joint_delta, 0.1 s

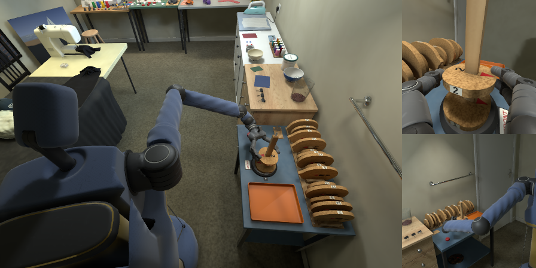R joints 79 6 113 95 28 63 51, 253 -804 106, -99 -10 -13, -10 100 -1, 103, tips 0 -65 177, 15 57 178, -15 65 178. Torso joints 617. Base. Camera -281 -339 1060, 63 -9 -77, -20 -98 -5

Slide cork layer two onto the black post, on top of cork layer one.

R501515530484499484524485t500514500i500495500m500484500 B500500500
